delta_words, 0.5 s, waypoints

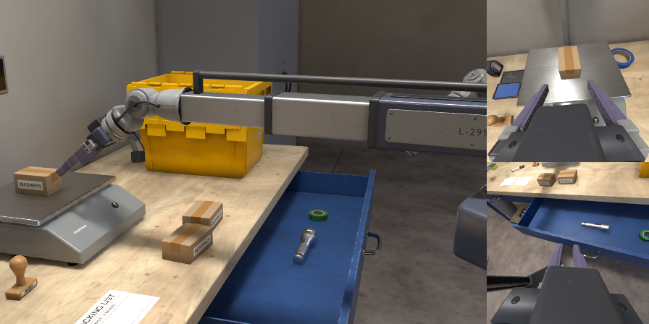R 429 349 1303, -71 68 -21, -1 28 96, 20. L -387 339 1157, -74 63 23, 29 0 96, 80. Camera 673, 0 28 96, 100 1 0

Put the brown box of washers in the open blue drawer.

R right 1 down 33 tipleft 1 L down 34 tipleft 1
